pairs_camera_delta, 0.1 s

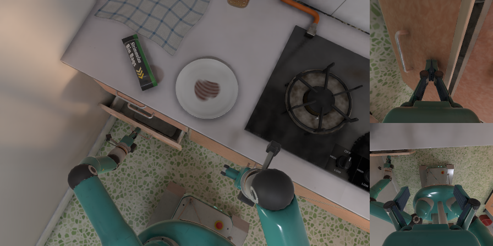R 154 153 686, 0 15 99, 89 46 -7, 96. L -240 38 1310, 37 -59 72, 29 -66 -69, 0. Camera 1614, 0 -16 -99

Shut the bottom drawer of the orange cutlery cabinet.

R: position x=+0 y=+0 z=+0 | L: position x=+15 y=-30 z=+5 grip=+1
